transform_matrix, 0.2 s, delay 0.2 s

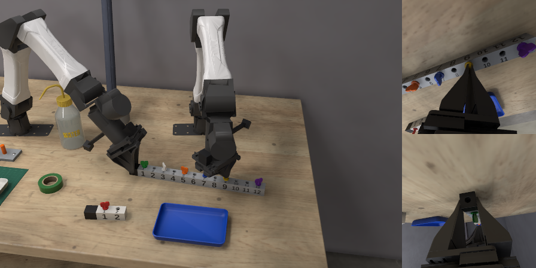R 278 94 20, 15 59 -79, -97 24 0, 25. L 339 355 44, 0 0 -100, 74 67 0, 2. Camera 1117 256 710, -82 3 -57, 3 100 1
right matrix: -0.192 -0.970 0.152 0.278 -0.767 0.245 0.593 0.094 -0.612 -0.003 -0.791 0.020; gripper: 0.025
left matrix: -0.669 0.743 0.005 0.339 0.743 0.669 -0.001 0.355 -0.004 0.003 -1.000 0.044; gripper: 0.002

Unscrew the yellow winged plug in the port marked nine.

right matrix: -0.191 -0.970 0.152 0.278 -0.768 0.244 0.593 0.094 -0.612 -0.004 -0.791 0.020; gripper: 0.014
left matrix: -0.999 -0.051 0.002 0.339 -0.051 0.999 0.000 0.354 -0.002 0.000 -1.000 0.044; gripper: 0.000
